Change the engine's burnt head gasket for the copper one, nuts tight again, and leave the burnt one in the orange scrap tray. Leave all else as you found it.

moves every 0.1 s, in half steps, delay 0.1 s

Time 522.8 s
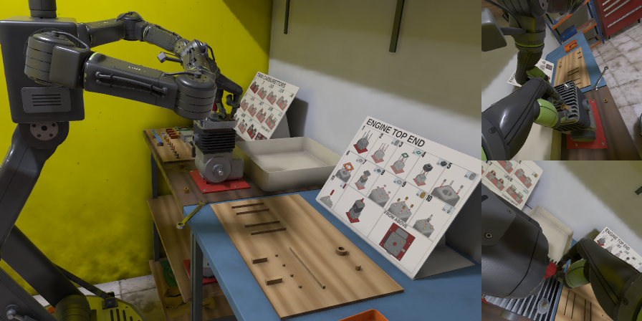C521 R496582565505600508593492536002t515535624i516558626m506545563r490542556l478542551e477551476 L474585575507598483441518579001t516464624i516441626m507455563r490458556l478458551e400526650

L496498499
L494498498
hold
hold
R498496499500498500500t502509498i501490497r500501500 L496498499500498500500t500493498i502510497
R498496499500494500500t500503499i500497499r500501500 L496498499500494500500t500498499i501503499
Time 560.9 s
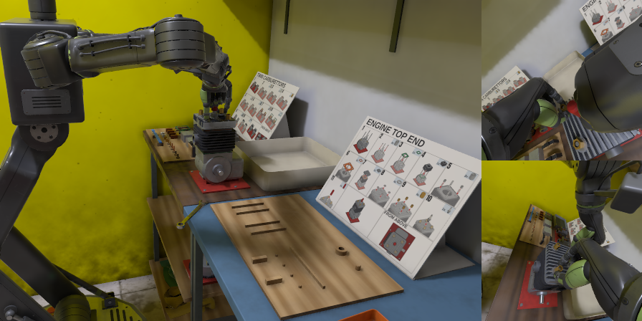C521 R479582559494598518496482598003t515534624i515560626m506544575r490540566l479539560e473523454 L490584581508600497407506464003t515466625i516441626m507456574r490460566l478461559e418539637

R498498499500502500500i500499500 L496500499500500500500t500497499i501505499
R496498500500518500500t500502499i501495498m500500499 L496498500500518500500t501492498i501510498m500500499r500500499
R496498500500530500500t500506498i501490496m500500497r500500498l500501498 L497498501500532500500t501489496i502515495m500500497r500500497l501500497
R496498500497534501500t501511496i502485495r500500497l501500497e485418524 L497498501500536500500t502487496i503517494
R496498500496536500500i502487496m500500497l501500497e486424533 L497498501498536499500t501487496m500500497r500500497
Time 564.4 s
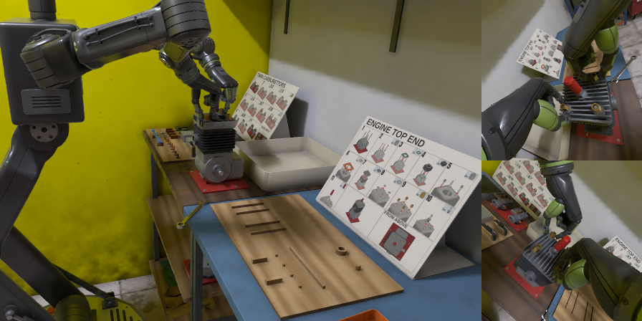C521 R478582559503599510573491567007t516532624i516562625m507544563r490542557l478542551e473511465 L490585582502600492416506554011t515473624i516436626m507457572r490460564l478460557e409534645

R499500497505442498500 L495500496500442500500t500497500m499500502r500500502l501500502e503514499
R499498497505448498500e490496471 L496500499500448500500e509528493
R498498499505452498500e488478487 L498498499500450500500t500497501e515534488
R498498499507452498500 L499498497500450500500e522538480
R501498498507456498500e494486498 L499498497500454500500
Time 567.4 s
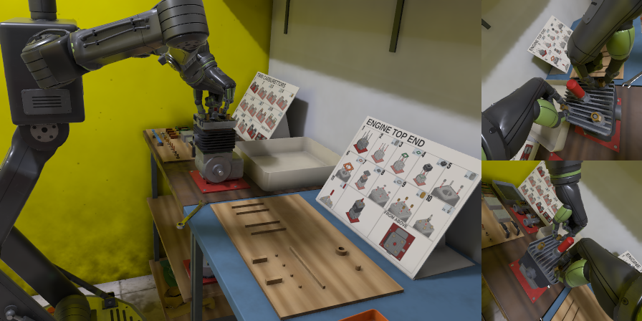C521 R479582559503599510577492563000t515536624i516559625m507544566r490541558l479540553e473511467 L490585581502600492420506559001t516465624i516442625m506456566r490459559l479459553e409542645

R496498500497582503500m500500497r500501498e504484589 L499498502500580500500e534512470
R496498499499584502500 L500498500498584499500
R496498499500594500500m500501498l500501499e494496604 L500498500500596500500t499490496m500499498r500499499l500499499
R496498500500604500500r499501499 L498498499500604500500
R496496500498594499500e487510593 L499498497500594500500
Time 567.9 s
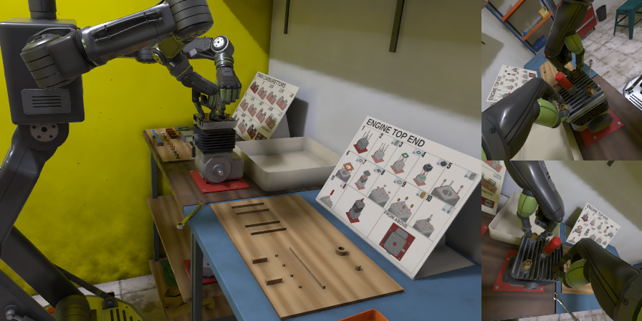C521 R479582559508600505598493482001t515535624i516558625m507545563r490542556l478541551e472509493 L490585581495600492491507599001t516464623i516441626m506455563r490458556l478458551e423545630

R494496500497574501500 L499498497500574500500t499490497r499498499
R494498498500540500500 L496498499500542500500
R494498498500512500500
hold
hold
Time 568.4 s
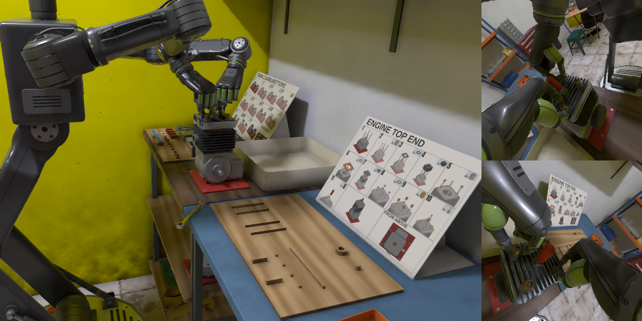C521 R479582559509600501586493449001t516536624i516559625m507545563r490542556l478541551e471511502 L490585581492599493526508596001t516464623i516441625m506455563r490457556l478458551e431543619

Rt500509497i501490497r500501500 Lt499493498i502510497
R496498499501492503500t500503499i500497499r500501500 L496498499502494501500t500498499i501504499
R496498499501478503500t500499500i500501500r500499500 L496498499502480501500t500501500i500499500
R497498497500460500500t500497500i500503500r500499500 L496498500502462501500t500503500i499497500e475502544
R497498497500434500500t500496500i500503500e509486441 L496498500502434501500
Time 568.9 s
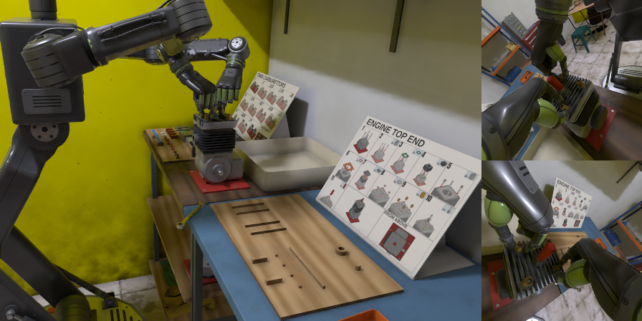C521 R479582559508600502593493464004t516534624i515561626m507545563r490542556l478541551e471510498 L491585581493600493511507599004t516466624i516440626m506455563r490457556l478458551e428543625

R499498497500410500500 L496498500502410501500
R499496497500404500500 L494498500500404500500
R500498496502408501500e506504398 L494498498500408500500
R501498496503414499500 L496498499500414500500t500499500
R501498496503422497500m500500502r500500502l500499501 L497498497500422500500
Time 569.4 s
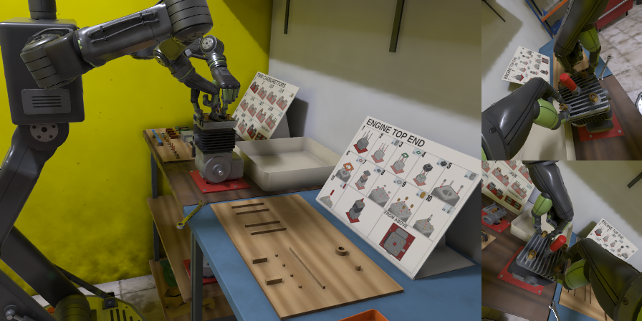C521 R478582559504600508589493546008t516531624i515564626m507545562r490542556l478541551e473510473 L490585582500600492433506574006t516467624i515438626m506455563r490457556l478458551e411541643

R500498496503426497500t500499500m500499505r500500504l500499503 L495498496500426500500
R501498498505432498500m499499508r500499503e491508437 L495498496498432499500t500501500i500499499m500500502r500501502l500501501e492496505
R501498498507442498500r500499506l501499505 L497498497498440499500i500499500m500501504r500502504l501502502e503522497
R498498499505448498500m500500505r500499505 L498498499500448500500i500499500m500501505l501501504e510534491
R498500499506450496500t499500500m500500502l501499504e490480488 L498498499500450500500t500502500m500501505r500501504l501501503e515538482
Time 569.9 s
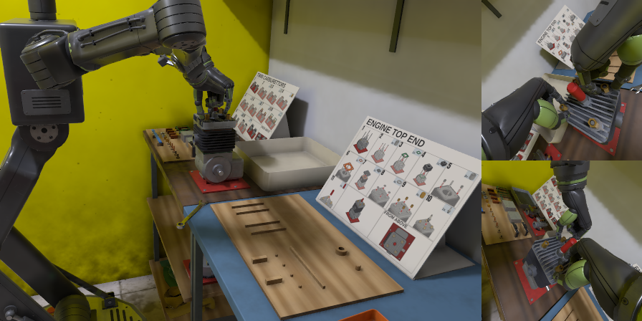C521 R478582558500599513546488588008t516531624i516564626m506543571r490541563l478540557e471511459 L490585581505600492403506524006t516468623i515436626m506456566r490459559l479460553e409542645

R501498498508452496500m500500502r500500502 L498498499500450500500t500501501m500500502r500500502l500500503e521538478
R501498498505458498500m500500502r500500502l500500502e496490499 L498498499500456500500t500501501m500499503r500500502l500500503e521536478
R502496501505464498500m500500502e509534488 L498498499500464500500m500500502r500500502l500500502
R497498501504466500500 L498500499502466501500t500501500m500500502r500500502l500500502
R496498499503468499500e516580478 L499500497502468501500m500500502r500500502
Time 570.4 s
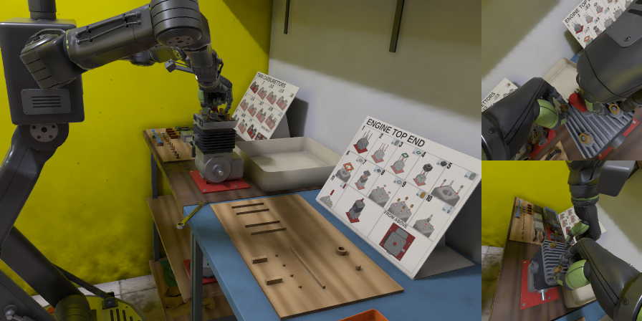C521 R479582559496598518510483598008t515531624i516564626m506543574r490540566l478539559e471514455 L490585581507600495402506484008t515469624i515437626m506457570r490459563l478460557e414548640

R497498497502478501500m500500501 L497500497500482500500m500500502
L496498499500494500500t500501500m500500502
Lr500501501l501501501
L497498501m500500501
R497498501
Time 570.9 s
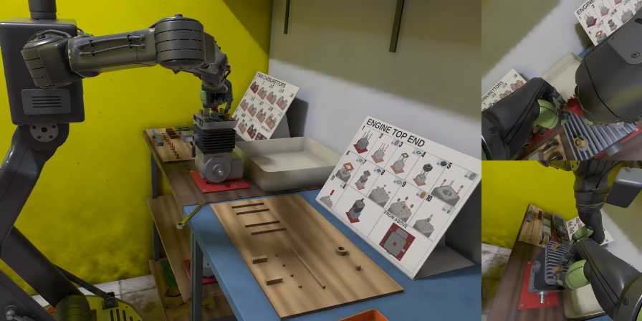C521 R479582558494598518501482598008t515531624i516564626m507543574r490540566l478539559e473522453 L490585581508600495403506475008t515470624i515437626m506457573r490460565l479461559e416548638

hold
R498498499501498498500t500504500i500494500 L498498499500492500500t499496500i500506500m500500501r500500501l500500501
R497498501501494498500 L498498499500478500500
R497498501500494500500t500504500i500493499 L498500499502476501500t500496500i501506500r500500501
Rt500501500i500498499 Lt500496500i500501499
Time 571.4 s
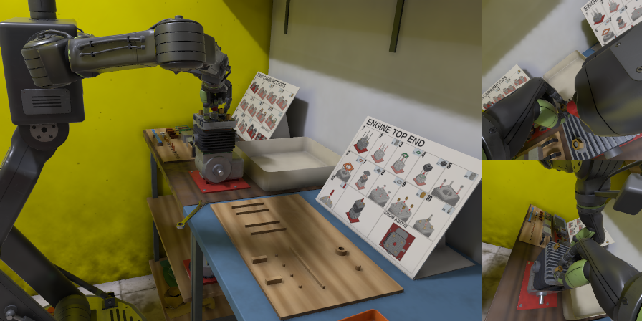C521 R479582559494598518498481598003t515533624i516559626m507543574r490540566l478539559e473523453 L490585581508600497407506464003t515467624i516440626m506457574r490460566l478461560e418548636

R496498499498510499500t500504499i501494498m500500499 L496500500500508500500t500496500
R496500499498524499500t501509497i502489496m500500497r500500497l501500498 L496500500500526500500t501497499i501506498l501500499
R496498500498534499500t501512496i502485495e487434517 L497500503500534500500t501494498i502512497m500500498r500500498l501499498
R496498500497536501500m500500497r500500497l501501497 L499500502500538500500t501490496i503517495m500500497r500500497l501500497
R496498499495536502500m500500497r500500497e493460519 L497498501498540499500m500500497l501500497
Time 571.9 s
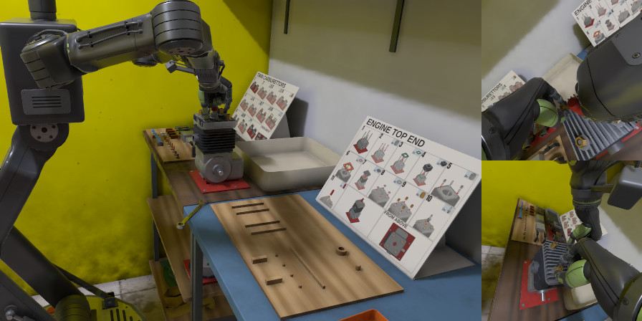C521 R479582559498598517519483597001t515535624i516558625m507543571r490540563l479540557e471511456 L490585581507600495401506485001t516465624i516442626m506457572r490460564l479461558e415549639

R496498499495538502500m500500497l501500498 L497498501499540497500m500500497r500500497l501500497
R496498500496538500500t502510497m500500497r500500497l500500498 L496498499501538498500t499489497m500500497r500500497
R494498498495546502500 L496498499500548500500i502514495m500500497l500500498
R496498499494562504500m500500497r500501497l500500498e511506534 L498500499500566500500m500500497r500500497l500500498e483486517
R496498500493574506500 L497500501500576500500
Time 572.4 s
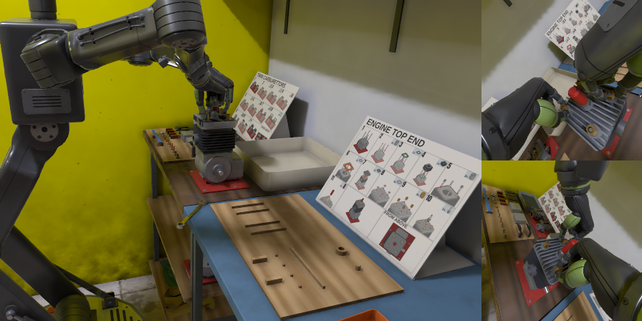C521 R479582559502599512559489580001t515535624i516558626m507544567r490541559l479540554e472511461 L490585581504600493405506531001t515465624i516442626m507456568r490460560l479461554e409547644

R496498500494578504500m500500497r500501497l500501498 L497500501498580499500t501489496m500500497r500499497l500499498
R496498499497578503500e505488579 L499500502498582499500
R494498498499582502500m500501497r500501498l500501498 L499500502498586499500m500500497l500499498
R494498498499586502500e496490597 L500498500500590500500
R494498498497590501500 L500498500500594500500m500499498r500499499l500499499
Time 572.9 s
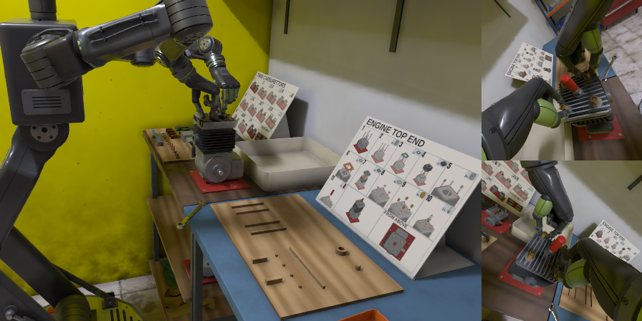C521 R479582559506600508598493517001t515535624i516558626m507545563r490542556l478541551e473508482 L490585581497600492455506589001t516465624i516442626m507456564r490459557l478459552e416549638

R494498498497592501500e489504598 L500498500499596497500
R494498500499584502500 L498498499498588499500
R494498500499570502500 L498498499500572500500t499490497r499499499e561466416
R494498498499544502500 L498498499500548500500
R494498498499518502500 L496498499501522498500
